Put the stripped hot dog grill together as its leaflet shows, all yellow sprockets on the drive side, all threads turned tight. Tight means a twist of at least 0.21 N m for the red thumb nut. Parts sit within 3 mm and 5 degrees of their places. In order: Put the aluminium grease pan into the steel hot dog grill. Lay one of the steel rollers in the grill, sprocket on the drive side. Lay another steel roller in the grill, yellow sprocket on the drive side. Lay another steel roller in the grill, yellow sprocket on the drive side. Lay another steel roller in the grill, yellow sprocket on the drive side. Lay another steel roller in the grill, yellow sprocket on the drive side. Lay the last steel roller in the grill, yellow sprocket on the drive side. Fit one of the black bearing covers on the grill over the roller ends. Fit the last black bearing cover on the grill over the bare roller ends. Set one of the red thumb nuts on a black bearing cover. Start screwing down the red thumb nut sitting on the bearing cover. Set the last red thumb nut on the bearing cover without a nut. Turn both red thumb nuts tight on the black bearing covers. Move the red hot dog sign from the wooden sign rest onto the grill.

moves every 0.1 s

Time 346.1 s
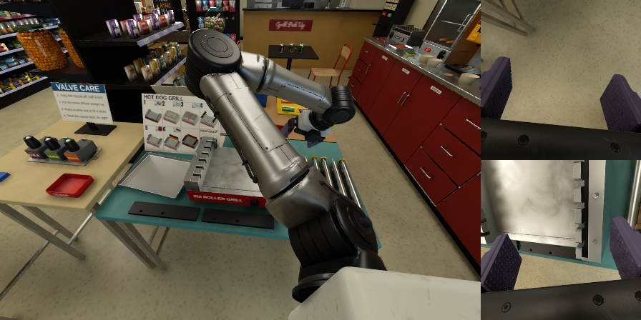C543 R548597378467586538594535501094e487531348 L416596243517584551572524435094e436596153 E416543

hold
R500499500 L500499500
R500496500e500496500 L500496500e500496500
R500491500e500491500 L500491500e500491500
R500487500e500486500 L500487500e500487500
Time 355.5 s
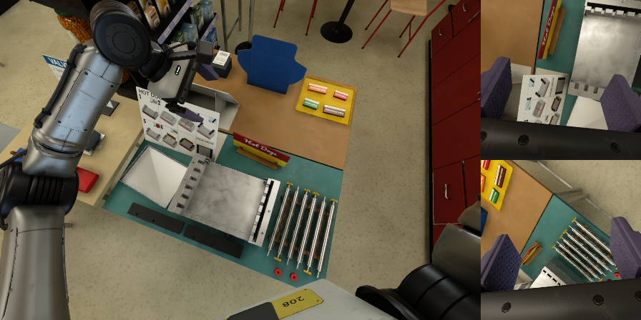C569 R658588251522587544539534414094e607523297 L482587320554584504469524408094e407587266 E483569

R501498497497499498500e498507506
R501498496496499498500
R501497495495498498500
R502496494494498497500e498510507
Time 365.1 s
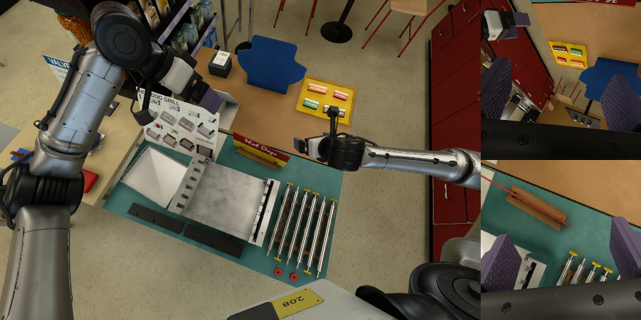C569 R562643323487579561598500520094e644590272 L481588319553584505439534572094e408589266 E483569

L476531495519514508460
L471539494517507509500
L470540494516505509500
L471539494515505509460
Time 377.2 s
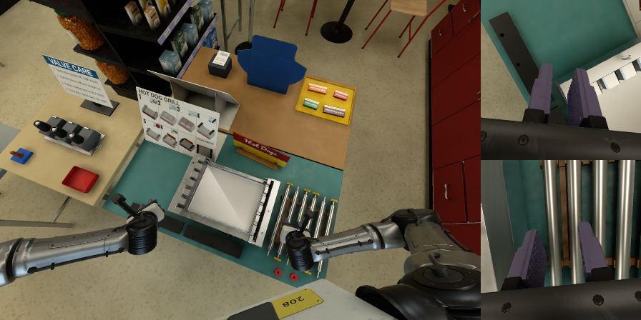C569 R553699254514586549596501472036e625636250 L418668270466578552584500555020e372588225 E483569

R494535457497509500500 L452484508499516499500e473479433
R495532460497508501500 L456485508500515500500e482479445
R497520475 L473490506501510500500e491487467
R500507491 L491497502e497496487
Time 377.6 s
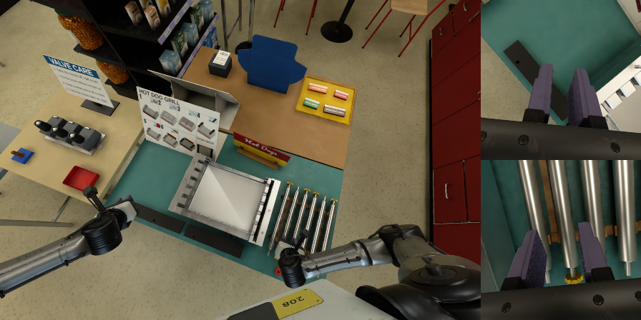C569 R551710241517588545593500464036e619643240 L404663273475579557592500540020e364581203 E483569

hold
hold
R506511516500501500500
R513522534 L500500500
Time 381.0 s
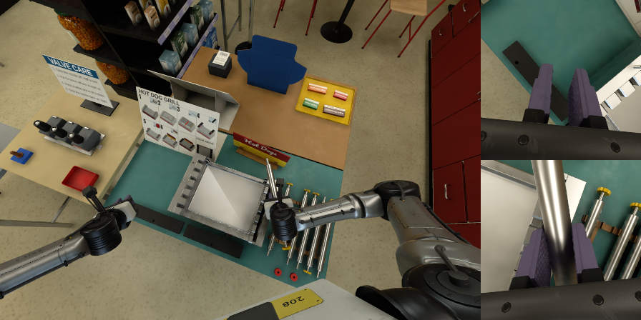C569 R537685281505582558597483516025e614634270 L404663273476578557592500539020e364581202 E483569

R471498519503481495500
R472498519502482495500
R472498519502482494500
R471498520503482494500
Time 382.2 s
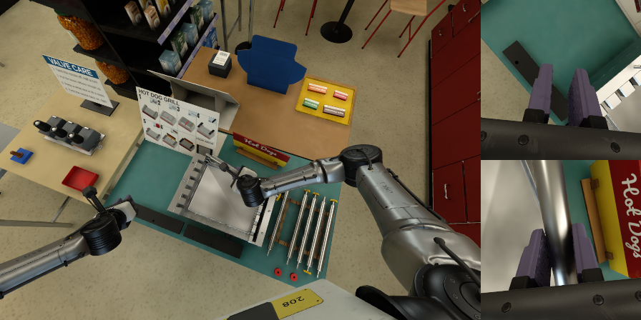C569 R500684305475577558548458577025e588626293 L404663273476578557592500539020e364581202 E483569

R473508518502483495500
R481522512502487496500
R490533506501493498500
R497525501500497499500
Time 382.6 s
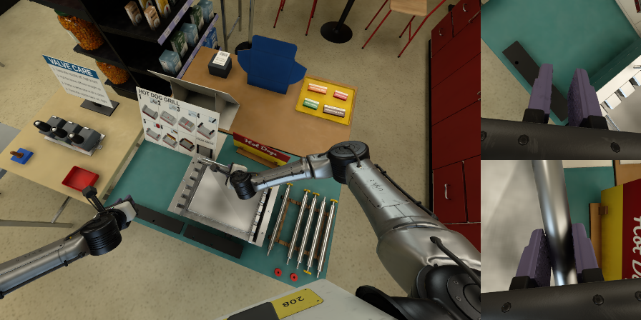C569 R491694311468577555530453583025e580625296 L404663273476578557592500539020e364581202 E483569

R500509500
hold
hold
R500500499
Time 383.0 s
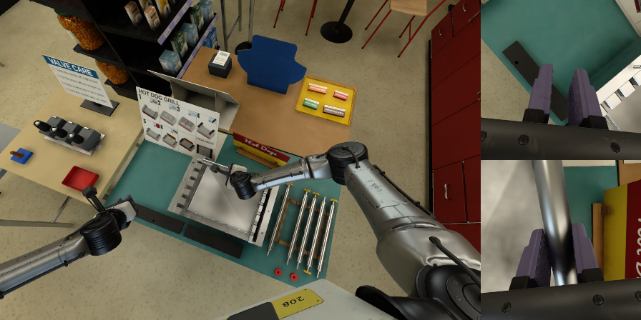C569 R491695311468577555529453583025e580626295 L404663273476578557592500539020e364581202 E483569

hold
hold
R500500499
hold
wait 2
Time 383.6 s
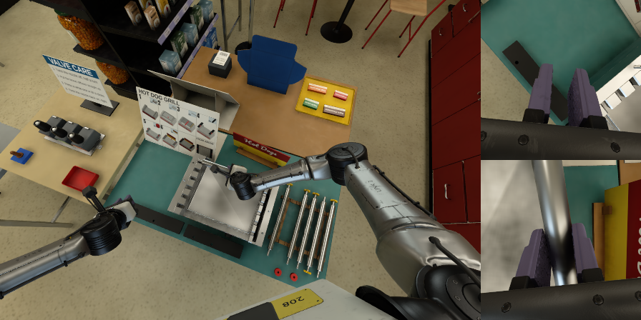C569 R491695311468577555530453583025e580626295 L404663273476578557592500539020e364581202 E483569

R500508501
R500517501
R501522501
R501521500
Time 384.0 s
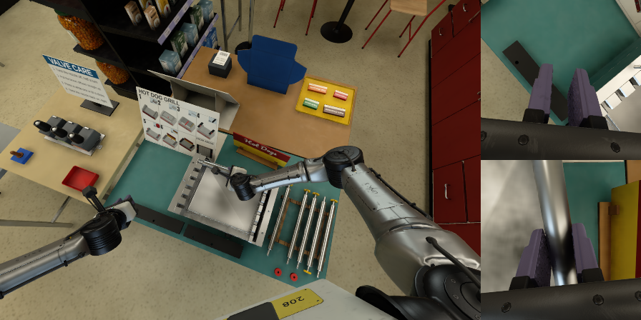C569 R491702311468577555529453583025e578629293 L404663273476578557592500539020e364581202 E483569

R501514500
hold
hold
R500499500
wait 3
R500499501
hold
hold
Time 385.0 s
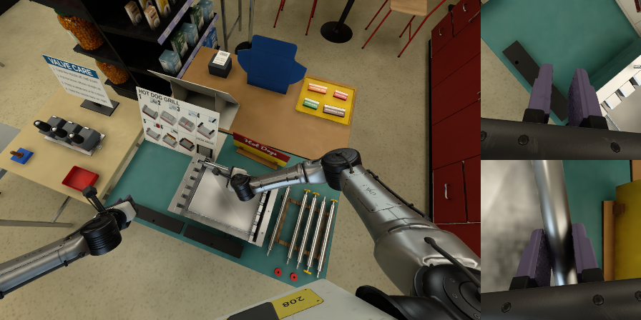C569 R491705311468578555530453583025e577630292 L404663273476578557592500539020e364581202 E483569

hold
R500500500501500500510
R500500500501500500507
hold
hold
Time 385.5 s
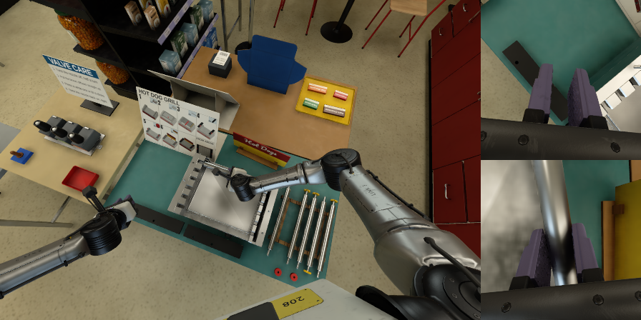C569 R491705311468577555530453583025e577630292 L404663273476578557592500539020e364581202 E483569

hold
hold
R499489496
R496470489499502501500
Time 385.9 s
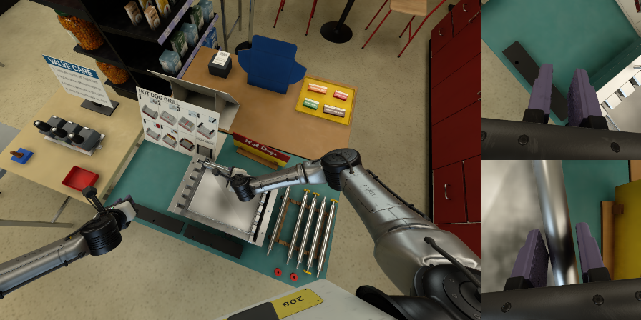C569 R491704311468577555530453583032e578630292 L404663273476578557592500539020e364581202 E483569

R499458485498506502504
R508460485498512504500
R520472481498516505500
R530487473497517505500
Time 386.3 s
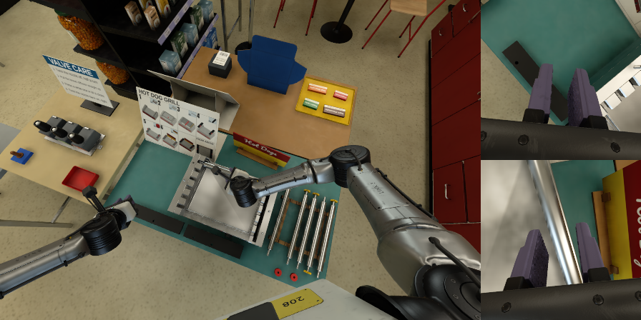C569 R494688304473577557544457579034e583628293 L404663273476578557592500539020e364581202 E483569

R536496468497518505500
R539500465498518505500
R540501465498518506500
R539501465498518506500
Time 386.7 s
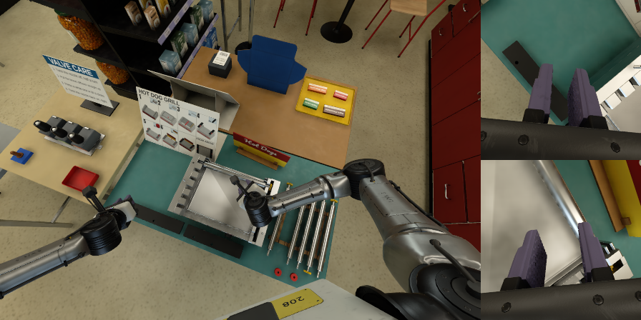C569 R508686292480578560563463568036e595633284 L404663273476578557592500539020e364581202 E483569

R539501465498518506500
R538501465498518505500
R539501465499518505500
R539500465499517505500
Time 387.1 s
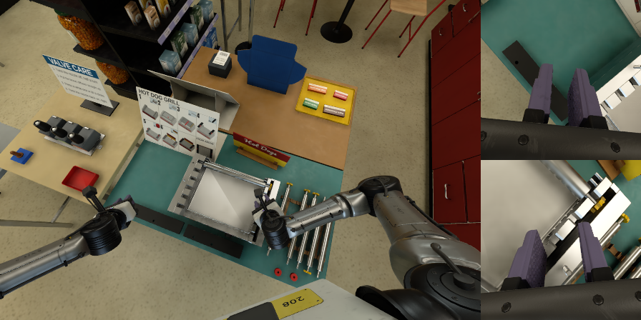C569 R526687275491578562584472547036e607637272 L404663273476578557592500539020e364581202 E483569

R538500465499517506500
R538501465499518506500
R538504465499518505500
R538508465500517505500
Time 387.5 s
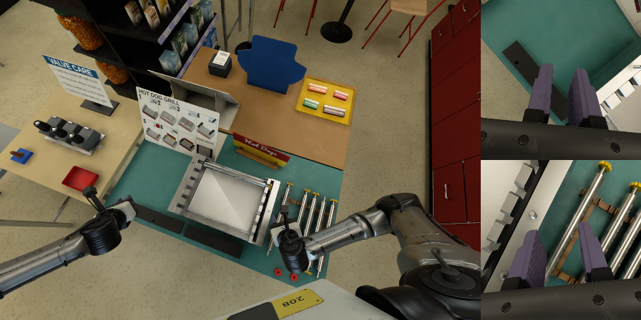C569 R543687260500579561595481524036e618637260 L404663273476578557592500539020e364581202 E483569

R538513466500517505500e521496474
R538519466500517505500
R537522466500517505500
R536524466501517505500
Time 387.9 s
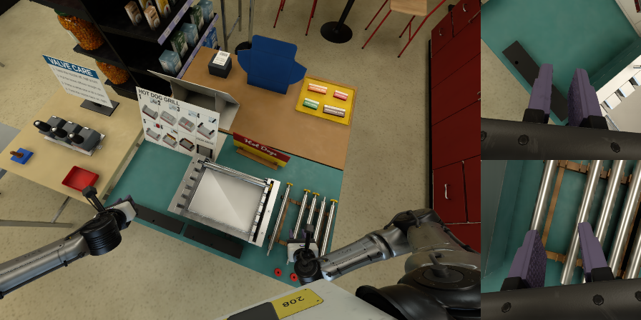C569 R559694246509579560599489500036e627635248 L404663273476578557592500539020e364581202 E483569

R536524467501517505500
R535524467500517505500
R536524466500517505500
R536524466501517505500
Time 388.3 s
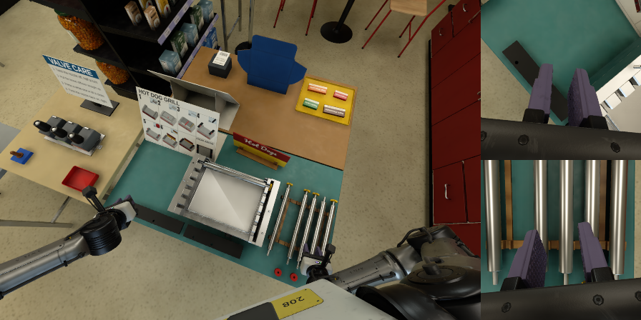C569 R572703233517579558597495478036e632633237 L404663273476578557592500539020e364581202 E483569

R528518474501513504500e505497486
R513508487500507502500
R503502498
hold
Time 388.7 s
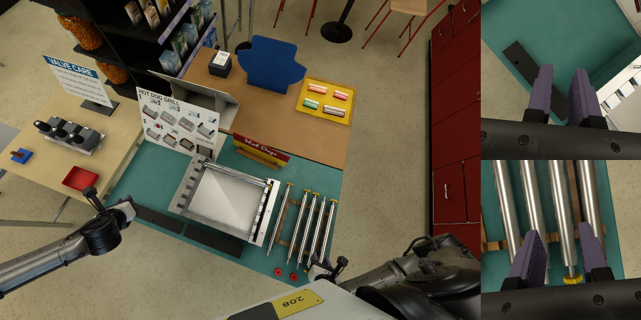C569 R582709225522580556593500463036e633633234 L404663273476578557592500539020e364581202 E483569

hold
R507511519
R514522538
R518526549500499500500
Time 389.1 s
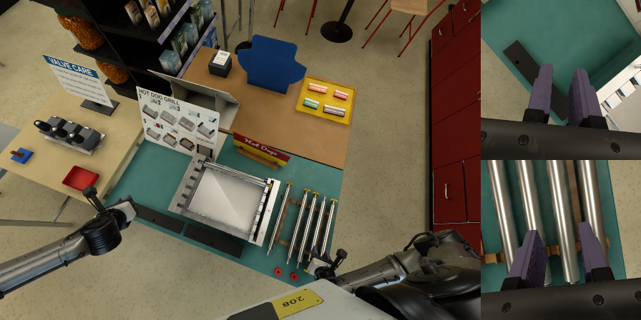C569 R584714232522580556593500463036e634631237 L404663273476578557592500539020e364581202 E483569

R518526545
R515525537
R512524530
R508523520
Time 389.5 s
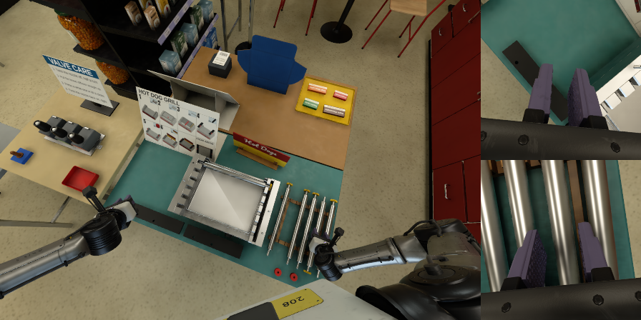C569 R590724248522580556593500464036e634630243 L404663273476578557592500539020e364581202 E483569

R505520511499500500464
R501512505
R500505503
hold
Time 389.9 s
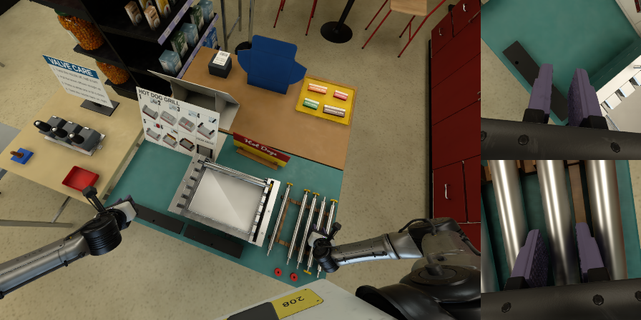C569 R592731252522580555593500464027e632631244 L404663273476578557592500539020e364581202 E483569

hold
hold
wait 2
R500493499
R500483499
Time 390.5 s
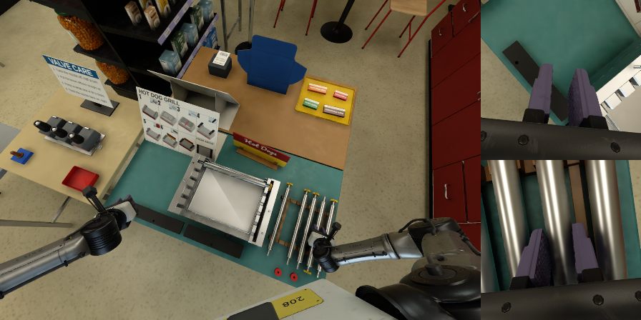C569 R592731252522580555593500464025e633631244 L404663273476578557592500539020e364581202 E483569

R501465500e515482508
R501450501
R501443501
R500443500501500500500
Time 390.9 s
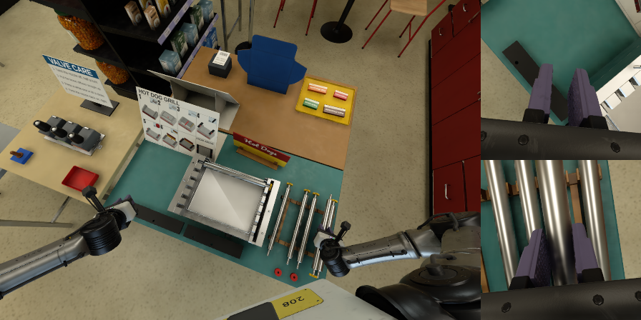C569 R592711252522581555593500464025e641620247 L404663273476578557592500539020e364581202 E483569

R498443501501499500500
R494445504501497499500
R482454510501492498500
R468467517502486498500
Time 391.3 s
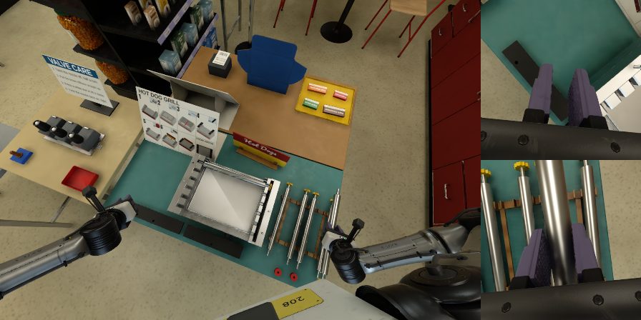C569 R590691253521580556594499467025e646610249 L404663273476578557592500539020e364581202 E483569

R458481521502483498500
R456492522502481497500e483519515
R456498522502481497500
R455499522501481497500
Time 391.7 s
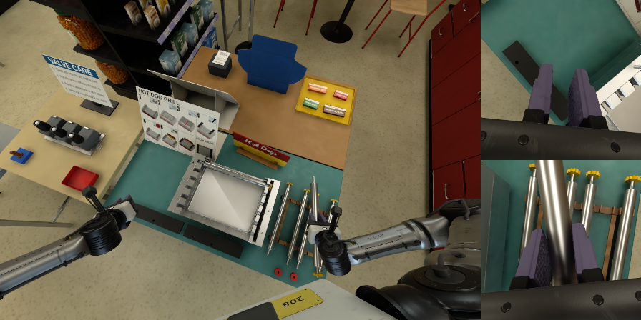C569 R573684261509578562600496492025e640617255 L404663273476578557592500539020e364581202 E483569

R456499521501481497500
R456499522502481497500
R456499522502481497500
R455498521501480497500
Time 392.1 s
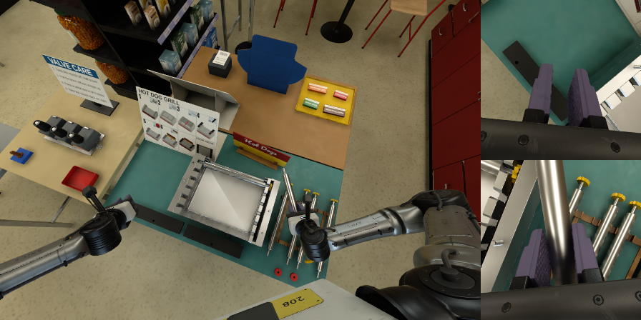C569 R552684272493576564597490523025e631624262 L404663273476578557592500539020e364581202 E483569

R456498521501480497500
R456499521501481497500
R456499520502481497500
R456499520502481497500e472502526
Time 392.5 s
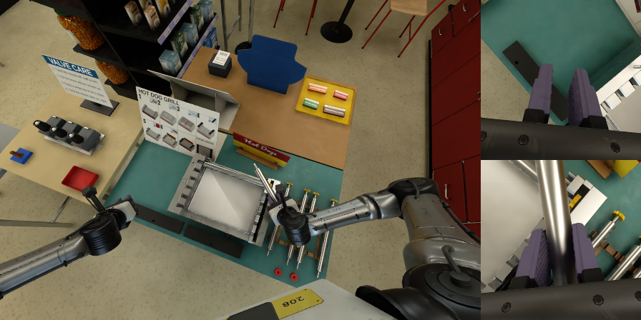C569 R533683281478576562586485549025e620628271 L404663273476578557592500539020e364581202 E483569

R457499520501481497500
R456498521501481497500
R456498520501481497500
R456498520501481497500
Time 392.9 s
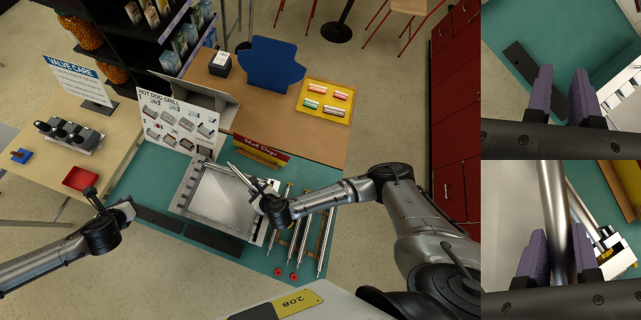C569 R516684288467576556570480568025e607628283 L404663273476578557592500539020e364581202 E483569

R457499520501481497500
R457499520501480497500
R457502519501480497500
R459507518502482498500
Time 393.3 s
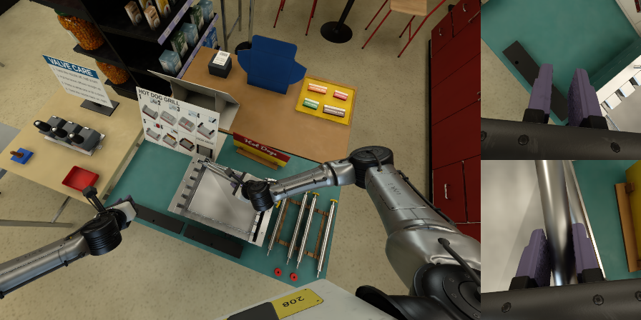C569 R495684298454577544543476587025e593624293 L404663273476578557592500539020e364581202 E483569

R472522513501488499500
R487533506500494499500
R498525501
R501510499
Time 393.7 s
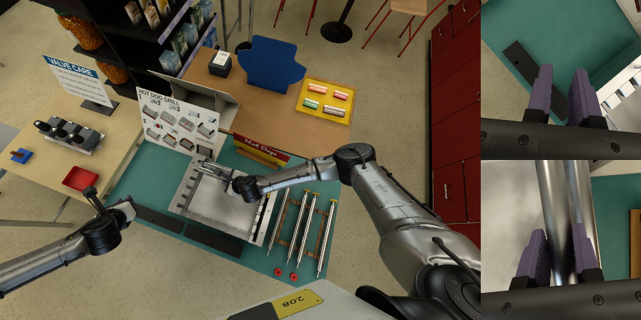C569 R487694301450577539532474591025e585626294 L404663273476578557592500539020e364581202 E483569

R501501500
hold
hold
R500505499
R501511499
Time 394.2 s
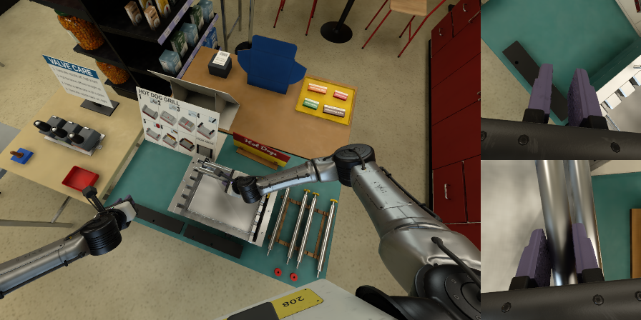C569 R488695301450577540533474591025e584627294 L404663273476578557592500539020e364581202 E483569

R501515499
R501515500
R500516500
R500515499
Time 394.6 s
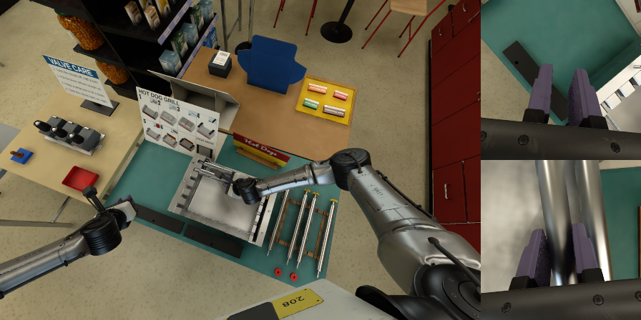C569 R488702301450577540533474591025e583630291 L404663273476578557592500539020e364581202 E483569

R500509499
R500503500
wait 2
R500500500500500500510
R500500500500500500507
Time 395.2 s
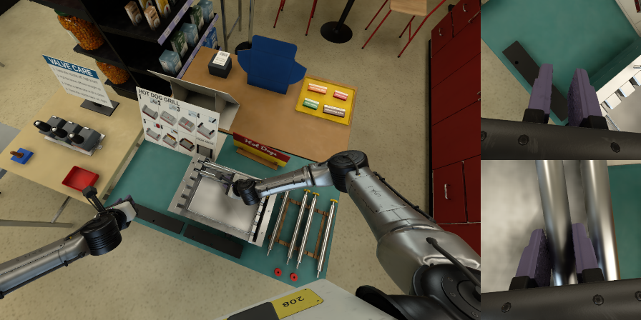C569 R488705301451577539532474591025e582631291 L404663273476578557592500539020e364581202 E483569

hold
hold
hold
hold
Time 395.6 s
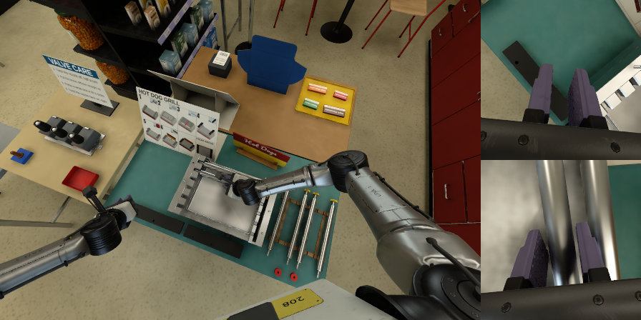C569 R488705301451577539532474591032e582631291 L404663273476578557592500539020e364581202 E483569

R499490498
R498472494
R498459494
R499455497
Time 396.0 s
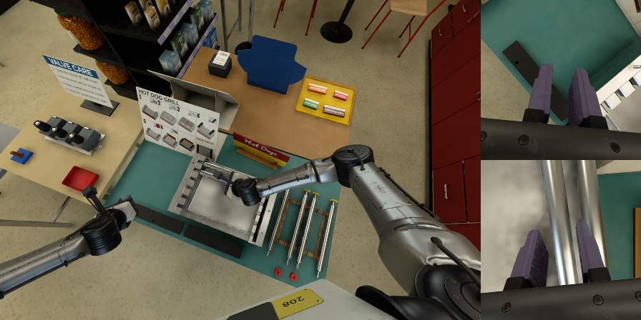C569 R487692299451577539532474591032e584627293 L404663273476578557592500539020e364581202 E483569

R499454499
R499454500
R499464500
R500482500
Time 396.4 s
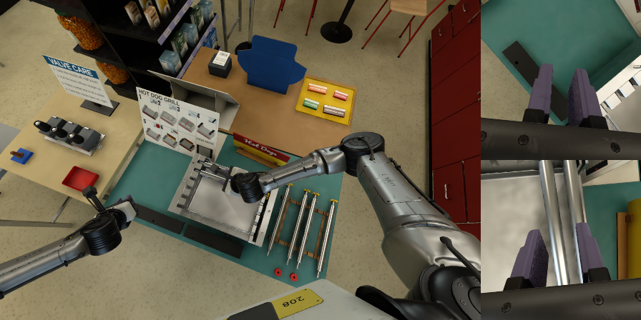C569 R487676299451577539532474591032e586619299 L404663273476578557592500539020e364581202 E483569

hold
hold
hold
B501499504
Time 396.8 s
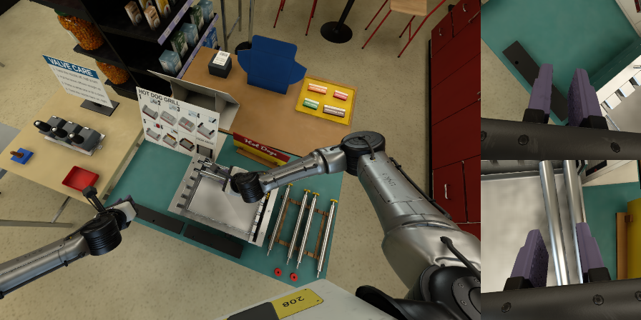C569 R487675299451577539532474591032e586618299 L404663273476578557592500539020e364581202 E483569

B506496513
B513491527
B519485541
B524479554
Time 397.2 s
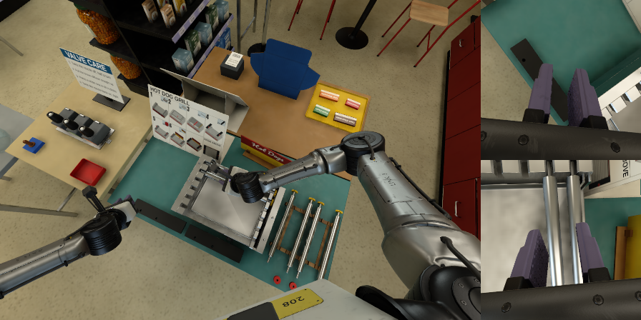C569 R487675299451577539532474591032e586618300 L404663273476578557592500539020e364581202 E483569

B528475564
B531471570
B531468574
B529466575
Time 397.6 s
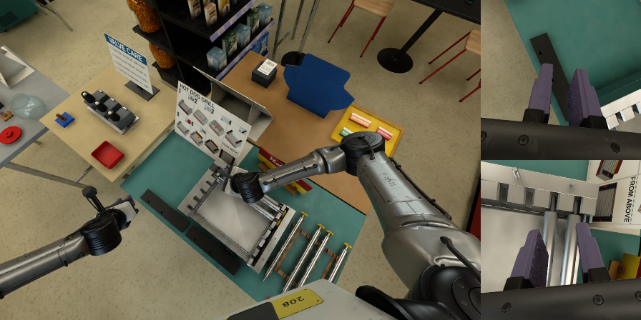C569 R487675299451577540532474591032e588618295 L404663273476578557592500539020e363581204 E483569

B526466573
B523467568
B518470560
B513474550
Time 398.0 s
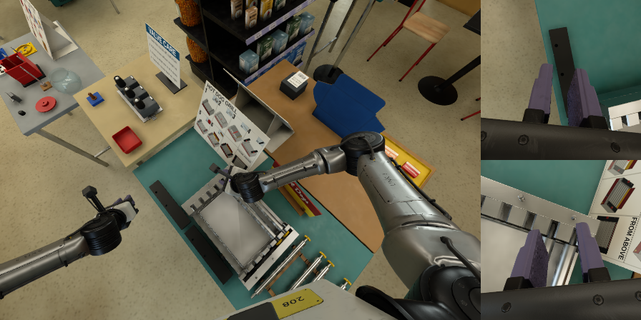C569 R487675299451577540532474591032e587618297 L404663273476578557592500539020e363581204 E483569

B509481537
B506488523
hold
hold
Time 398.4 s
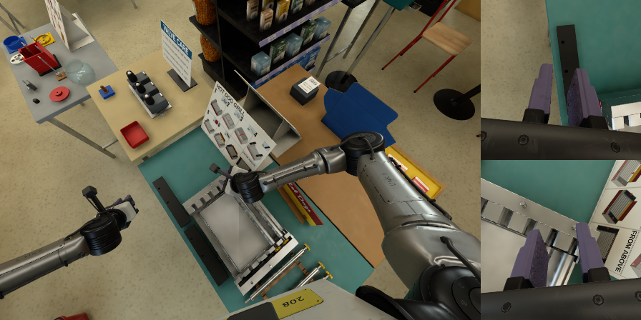C569 R487675299451577539532474591032e586618299 L404663273476578557592500539020e364581202 E483569

hold
hold
hold
hold
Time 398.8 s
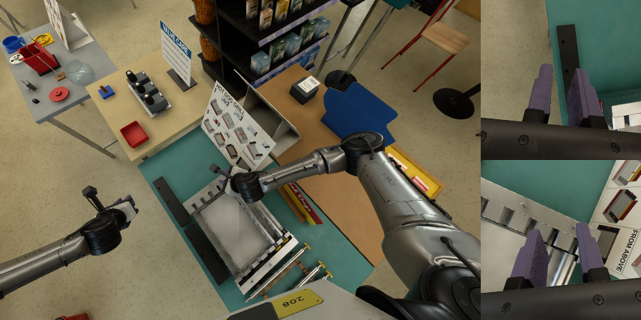C569 R487675299451577539532474591032e586618299 L404663273476578557592500539020e364581202 E483569

R502500497500499500504
R515502484499495500500
R530505469498490500500
R539507461498487500500
